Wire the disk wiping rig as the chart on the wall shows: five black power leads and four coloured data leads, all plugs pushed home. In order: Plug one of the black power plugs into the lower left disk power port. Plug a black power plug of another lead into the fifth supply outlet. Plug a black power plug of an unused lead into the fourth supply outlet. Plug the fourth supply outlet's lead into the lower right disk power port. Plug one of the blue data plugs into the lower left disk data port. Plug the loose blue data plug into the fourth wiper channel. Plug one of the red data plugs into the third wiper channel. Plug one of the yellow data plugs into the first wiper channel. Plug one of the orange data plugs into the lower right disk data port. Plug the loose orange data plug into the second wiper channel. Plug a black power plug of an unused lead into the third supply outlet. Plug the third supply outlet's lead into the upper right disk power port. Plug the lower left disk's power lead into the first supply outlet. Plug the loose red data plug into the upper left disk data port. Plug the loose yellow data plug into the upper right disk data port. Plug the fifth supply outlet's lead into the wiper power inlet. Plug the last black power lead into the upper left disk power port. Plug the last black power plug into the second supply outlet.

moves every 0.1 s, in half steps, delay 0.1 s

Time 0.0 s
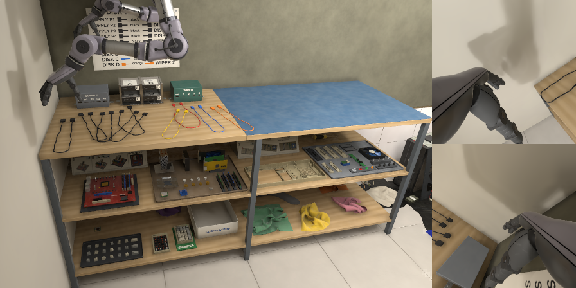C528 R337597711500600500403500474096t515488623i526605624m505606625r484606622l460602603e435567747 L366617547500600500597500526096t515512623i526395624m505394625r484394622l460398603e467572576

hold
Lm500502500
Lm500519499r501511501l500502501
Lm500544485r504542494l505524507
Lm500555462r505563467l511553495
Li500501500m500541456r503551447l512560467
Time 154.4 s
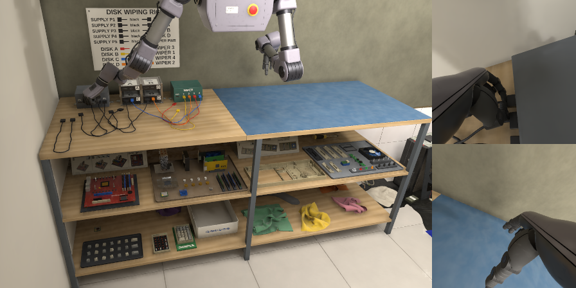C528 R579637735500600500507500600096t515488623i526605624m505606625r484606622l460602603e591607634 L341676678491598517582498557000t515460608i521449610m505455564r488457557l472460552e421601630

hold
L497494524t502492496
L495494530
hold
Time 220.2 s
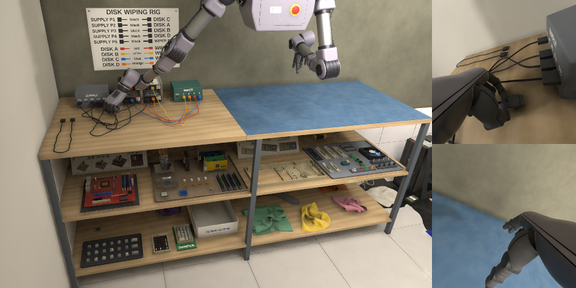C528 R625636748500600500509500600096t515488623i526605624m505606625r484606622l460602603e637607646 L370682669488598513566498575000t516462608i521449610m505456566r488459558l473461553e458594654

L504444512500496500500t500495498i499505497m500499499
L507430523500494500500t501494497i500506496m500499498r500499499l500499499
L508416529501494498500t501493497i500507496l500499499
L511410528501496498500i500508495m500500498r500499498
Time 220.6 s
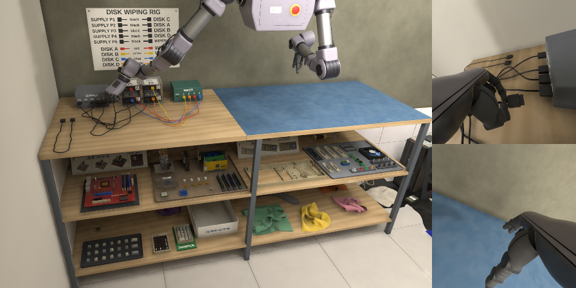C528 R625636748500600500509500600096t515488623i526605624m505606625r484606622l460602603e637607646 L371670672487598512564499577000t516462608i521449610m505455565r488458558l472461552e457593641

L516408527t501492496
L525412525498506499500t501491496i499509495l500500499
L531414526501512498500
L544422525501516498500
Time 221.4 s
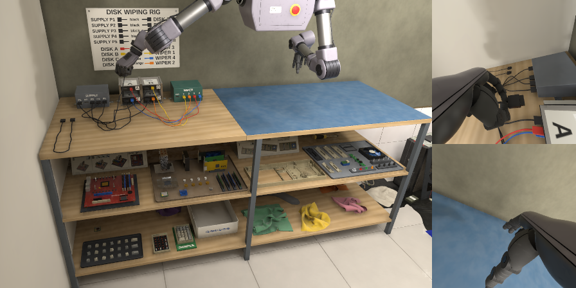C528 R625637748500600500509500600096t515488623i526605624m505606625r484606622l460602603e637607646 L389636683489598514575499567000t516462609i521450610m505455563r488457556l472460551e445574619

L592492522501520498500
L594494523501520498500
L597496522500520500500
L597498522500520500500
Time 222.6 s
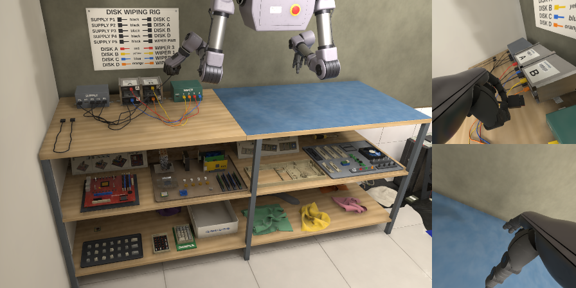C528 R625636748500600500509500600096t515488623i526605624m505606625r484606622l460602603e637607646 L449639697494598517592499540000t516462609i521450610m505455563r488457556l472460551e500610624

L530582509500486500500t500495497i499505496
L520590505500484500500t500495498i500504497m500500501r500500501l500500501
L517590499500484500500
L518584478501482498500t500494497i499506496
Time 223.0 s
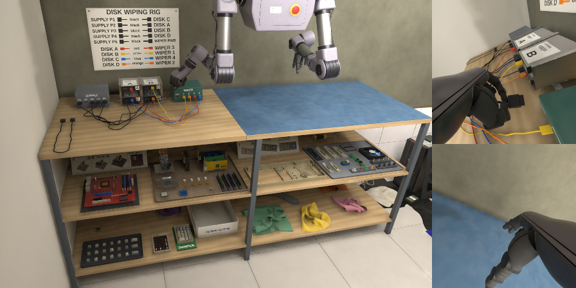C528 R625636748500600500509500600096t515488623i526605624m505606625r484606622l460602603e637607646 L455657699493599515587499549000t516462609i521450610m505455563r488457556l472460551e514612629

L521574462501482498500t501493497
L519556458500484500500t501492496i500507495m500500499r500500499
L513538468500488500500t500495498i499505497l500500499
L506520483m500500501r500501500l500501500
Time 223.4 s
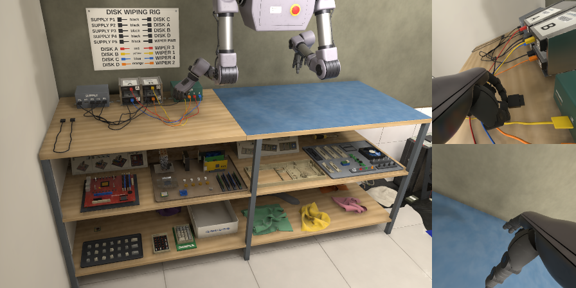C528 R625637748500600500509500600096t515488623i526605624m505606625r484606622l460602603e637607646 L459671692491599515581499559000t516461609i521450610m505455563r488457556l472460552e518611627

Lr500501501
Lr500501502l500500501
Ll500500501
hold
Lm500500501
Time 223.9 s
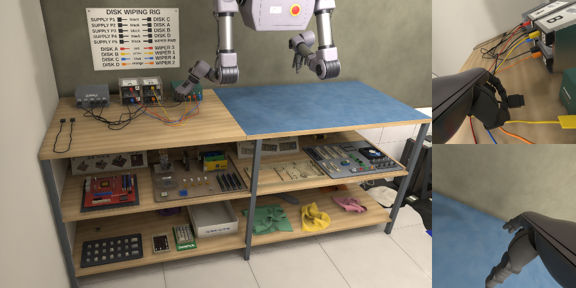C528 R625637748500600500509500600096t515488623i526605624m505606625r484606622l460602603e637607646 L459673690491599515580498560000t516462609i521450610m505455565r488458558l472461552e518611626

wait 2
L494506517502500501500
L489512533503500502500
L486512545505502503500
L485512547505502503500
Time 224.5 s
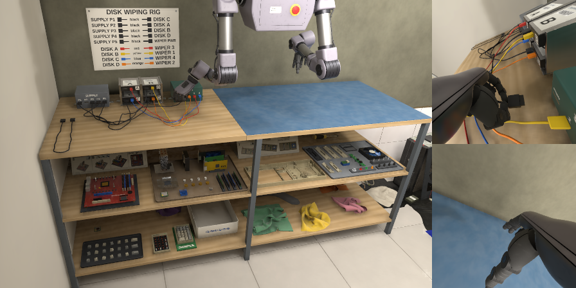C528 R625636748500600500509500600096t515488623i526605624m505606625r484606622l460602603e637607646 L458675695490598516580498560000t516462609i521450610m505455565r488458558l472461552e517612629

L487510544
L490504536
L494500529
L495500523
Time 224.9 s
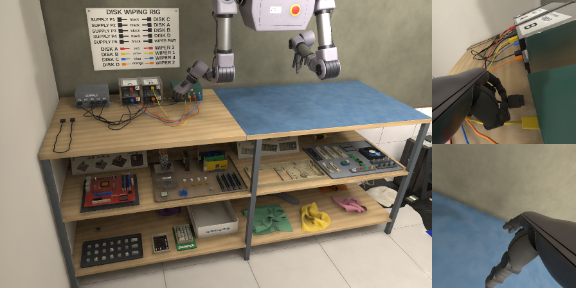C528 R625636748500600500509500600096t515488623i526605624m505606625r484606622l460602603e637607646 L455676704489598518580498559000t516462609i521450610m505455565r488458558l472461552e515613637

L496500518
L496498514
L497498512
L498498515503500499500
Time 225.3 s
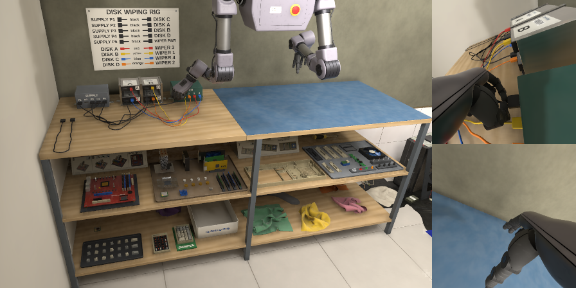C528 R625637748500600500509500600096t515488623i526605624m505606625r484606622l460602603e637607646 L454676707489598518580498559000t515462609i521450610m505455565r488458558l472461552e514613641

L497496520m500500499
L495494523t501494497i499506496r500499499l500500499
Lt501493496i499507495m500500498l500499499
L496494518502502501500i499509495r500499498
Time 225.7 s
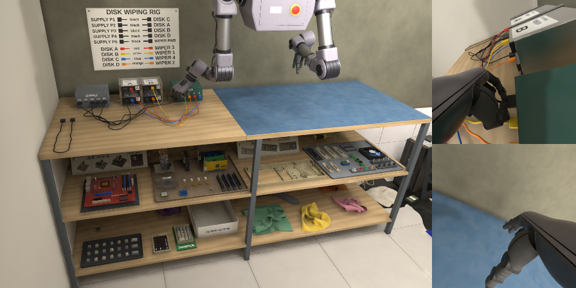C528 R625637748500600500508500600096t515488623i526605624m505606625r484606622l460602603e637607646 L454676708490598518580498560000t515461609i521449610m505455565r488458557l472461552e514613643

Lt501492496
Lt502492496i499510494
hold
L494494525
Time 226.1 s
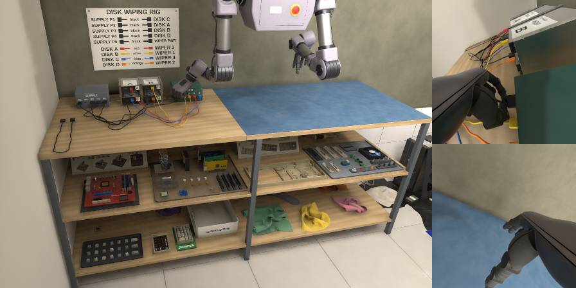C528 R626637748500600500509500600096t515488623i526605624m505606625r484606622l460602603e637607646 L454676708490598518581498559000t515460608i521449610m505455563r488457556l472460551e514613643

L494494529
L496496526
L495494523
L496496514
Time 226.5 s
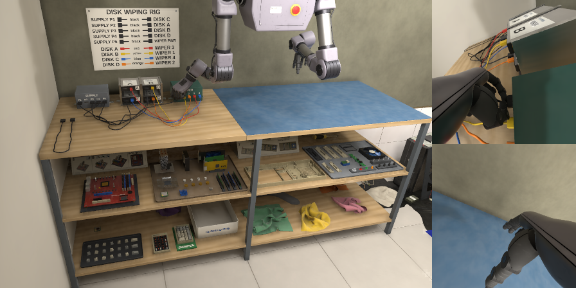C528 R626637747500600500509500600096t515488623i526605624m505606625r484606622l460602603e637607646 L454676709490598517581498559000t515460608i521449610m505455563r488457556l472460551e513613644

L498500503
L499500497
L501502491
hold
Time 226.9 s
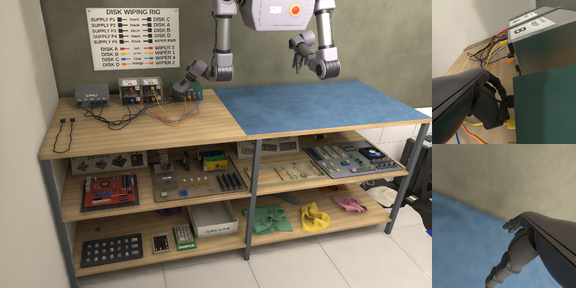C528 R625637748500600500509500600096t515488623i526605624m505606625r484606622l460602603e637607646 L454676709490598519581497559000t515460608i521449610m505455563r488457556l472460551e513613643

Lt501495497i499507496m500499499l500500499
Lt501494496i499508495
Lt501492496
Lt502492496
Lt502495497i500504496m500501503r500501502l500501502
Lt501502499i501496498m500501506r500503506l501503505
Lt501506500i501490500m500502509r500502506l500502505
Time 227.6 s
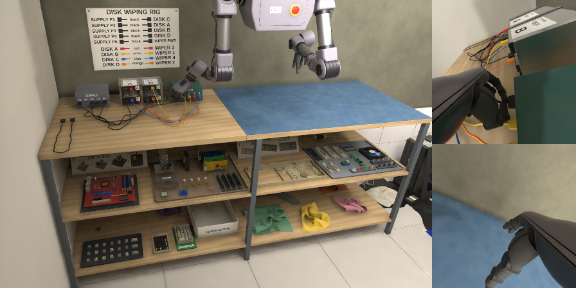C528 R625636749500600500509500600096t515488623i526605624m505606625r484606622l460602603e637607646 L454676709489598519581497559000t515461608i521450610m505455563r488457556l472460551e514613642

L501500494t500507501i501490501m500500506r500501506l500501505
Lt500506501i501492501m500500506r500500505l500500505
Lt500503500i500497500
Lt500501500
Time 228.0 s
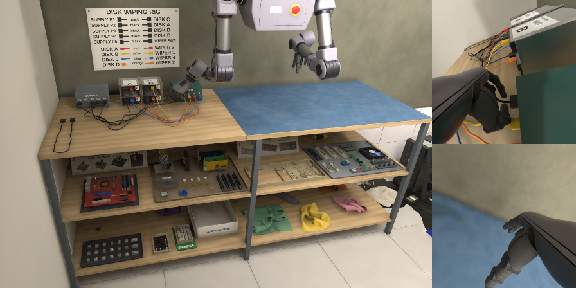C528 R625637748500600500509500600096t515488623i526605624m505606625r484606622l460602603e637607646 L454676708490598519581497559005t515468608i522440610m505456572r489460564l473462557e514613641

L500498500t500499500i500501500
L503484495t500499500
L507470488
L517472476498500499500
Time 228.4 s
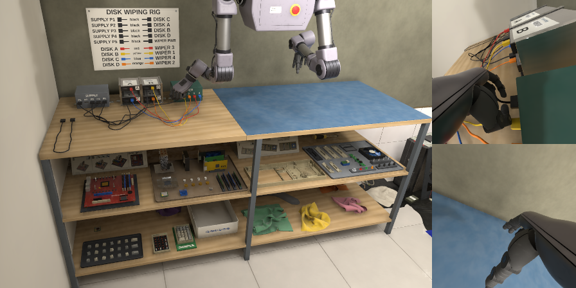C528 R625636748500600500509500600096t515488623i526605624m505606625r484606622l460602603e637607646 L454675708489598519581497559005t516468608i522439610m505456574r489460566l473462559e514613641

L531482465497498498500
L545492457496498500500
L551498456496500500500
L542500463497500498500
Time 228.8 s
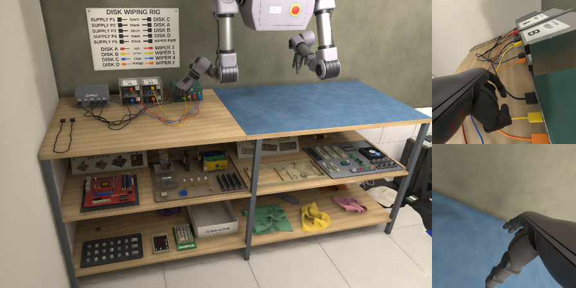C528 R625637748500600500509500600096t515488623i526605624m505606625r484606622l460602603e637607646 L460670701490598517580498560005t516468608i522440610m505456574r489460566l473462559e520612634

L530500471
L516500486498500499500
hold
hold
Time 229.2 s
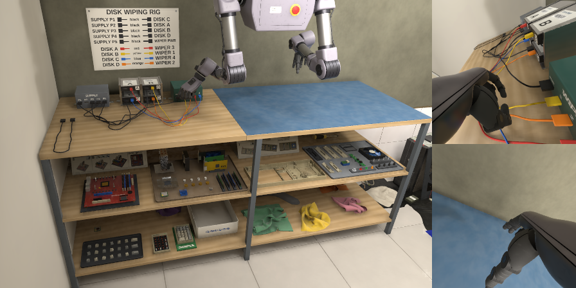C528 R625637748500600500509500600096t515488623i526605624m505606625r484606622l460602603e637607646 L468670694491598515580498559005t516468608i522440610m505456574r489460566l473462559e527610629

hold
hold
L505494484
L507488469
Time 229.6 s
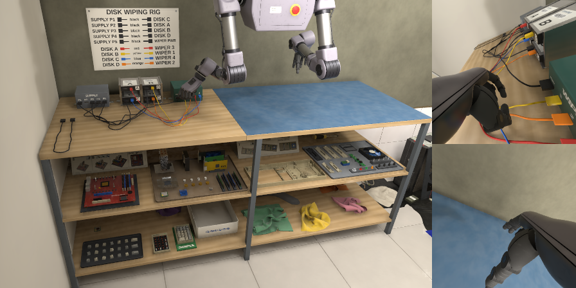C528 R625636748500600500509500600096t515488623i526605624m505606625r484606622l460602603e637607646 L468670694491598515580498559005t516468608i522440610m505456574r489460566l473462559e527610629

L509488463
L509490470
L505494484
L500498496
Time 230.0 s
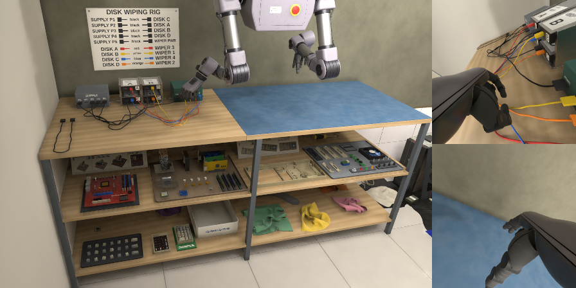C528 R625637748500600500509500600096t515488623i526605624m505606625r484606622l460602603e637607646 L470668687491598515580498559005t516468608i522440610m505456574r489460566l473462559e530608623

hold
hold
B500501500
L500500500 B500507500
B500517500
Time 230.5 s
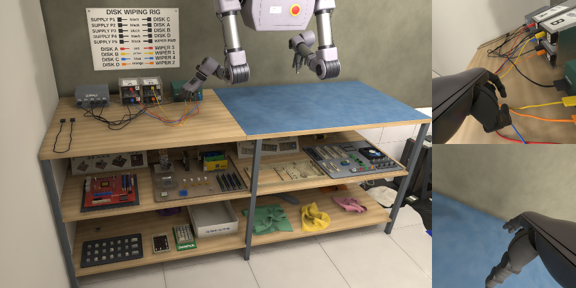C528 R625636748500600500509500600096t515488623i526605624m505606625r484606622l460602603e637607646 L469667687491599515580498559005t516468608i522440610m505456574r489460566l473462559e530608622

B500529500
B500541500
B500549501
B500557501
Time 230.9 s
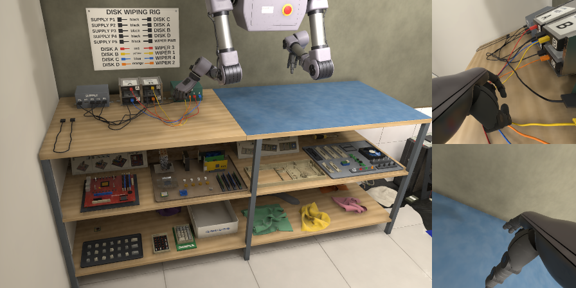C528 R614636745500600500509500600096t515488623i526605624m505606625r484606622l460602603e626607643 L458667684491599515580498560005t516468608i522440610m505456574r489460566l473462559e519608620

B500561500
B500564500
B500565500
B500562501
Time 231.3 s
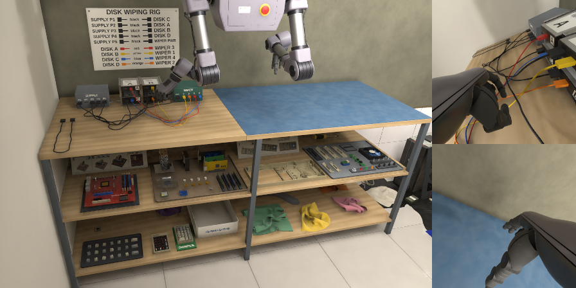C528 R589636739500600500508500600096t515488623i526605624m505606625r484606622l460602603e600607636 L433667677491599515580498560005t516468608i522440610m505456574r489460566l473462559e493608613

B500556501
B500549500
B500541500
B500531500
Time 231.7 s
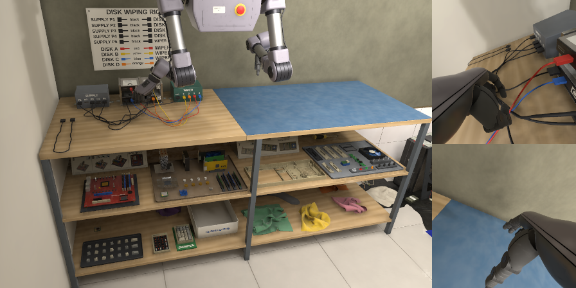C528 R564637732500600500508500600096t515488623i526605624m505606625r484606622l460602603e576607630 L408667670491599515580498560005t516468608i522440610m505456574r489460566l473462559e469608606

B500519500
hold
hold
L500502500 B500500500
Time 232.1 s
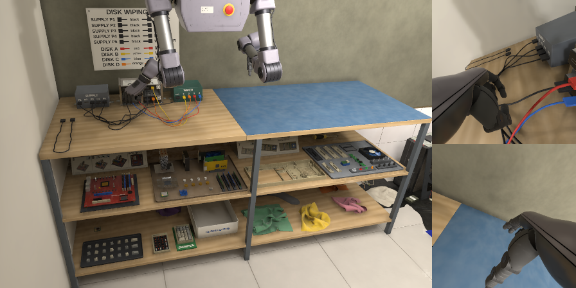C528 R555637730500600500508500600096t515488623i526605624m505606625r484606622l460602603e567607627 L399667668491599515580498560005t516468608i522440610m505456574r489460566l473462559e460608604

L479502489
L454504479500502500500
L436508467500504500500
L421510460500506500500
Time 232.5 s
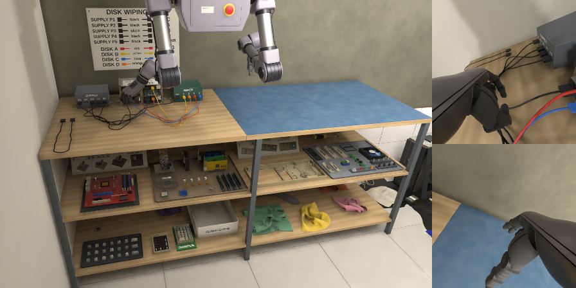C528 R555637730500600500508500600096t515488623i526605624m505606625r484606622l460602603e567607627 L395668666491599515581498559005t516468608i522440610m505456574r489460566l473462559e455608601

L411510454500506500500
L408510455500504500500
L406512453500504500500
L408510455500506500500
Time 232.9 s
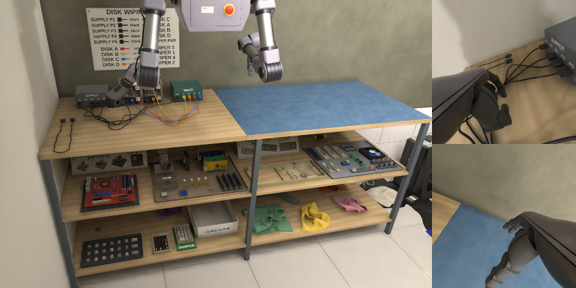C528 R555636730500600500508500600096t515488623i526605624m505606625r484606622l460602603e567607627 L376671656492598515583498556005t516468608i522440610m505456574r489460566l473462559e433605590

L411510454
L409510453500504500500
L408510455500506500500
L409510453499506502500
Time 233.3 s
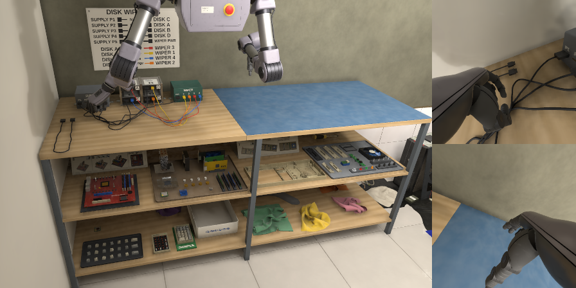C528 R555636730500600500508500600096t515488623i526605624m505606625r484606622l460602603e567607627 L356673646493598516585498553005t516468608i522440610m505456574r489460566l473462559e412595582

L414510456499504502500
L419510459500504500500
L436506467500504500500
L455504477
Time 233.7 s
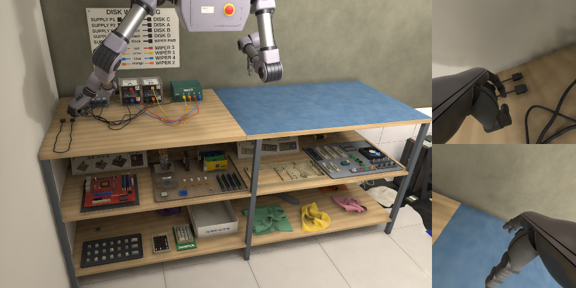C528 R555636730500600500508500600096t515488623i526605624m505606625r484606622l460602603e567607627 L337676637493599516587498550005t516468608i522440610m505456574r489460566l473462559e398586581

L479502489
hold
hold
hold
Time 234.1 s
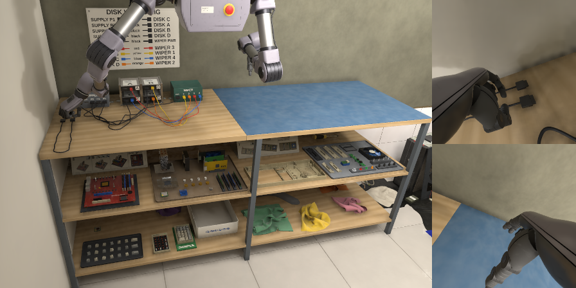C528 R555637730500600500508500600096t515488623i526605624m505606625r484606622l460602603e567607627 L331676634493599516587498549005t516468608i522440610m505456574r489460566l473462559e395583581

hold
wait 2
L502502501
hold
hold
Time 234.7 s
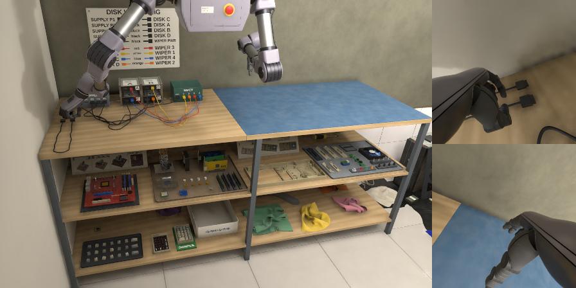C528 R555637730500600500508500600096t515488623i526605624m505606625r484606622l460602603e567607627 L331676634493599516587498549005t516468608i522440610m505456574r489460566l473462559e395584581

hold
L495510511
L488522523
L490526524
